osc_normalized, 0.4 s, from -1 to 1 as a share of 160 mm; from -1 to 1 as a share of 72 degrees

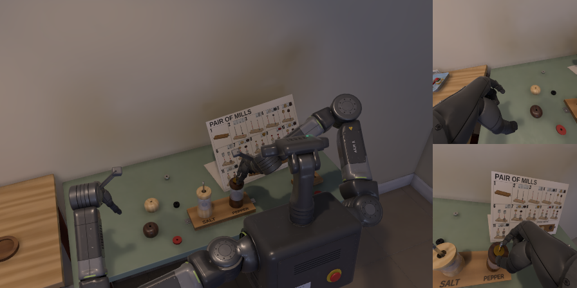R 416 17 163, 16 36 -92, 91 -41 0, 17, tips 15 23 125, 15 65 126, 7 45 63, -10 43 56, -22 41 51. L 374 475 254, 11 -38 -92, -96 -29 1, 48, tips 15 -4 124, 15 -89 125, 7 -44 74, -10 -40 66, -22 -39 60. Base. Camera -531 452 1164, 73 -27 -63, -36 -93 -2

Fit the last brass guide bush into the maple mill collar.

[0.050, -0.265, 0.219, -0.002, 0.000, 0.002, 0.23, 0.000, -0.057, 0.000, 0.000, 0.075, -0.005, -0.006, 0.000, 0.048, 0.002, -0.012, 0.047, 0.004, -0.013, 0.027, -0.002, 0.000, 0.001, 0.000, 0.000, 0.000, 0.02, 0.000, 0.000, 0.000, 0.000, 0.000, 0.000, 0.000, 0.000, 0.000, 0.000, 0.000, 0.000, 0.000, 0.000, 0.000, 0.000, 0.000, 0.000]
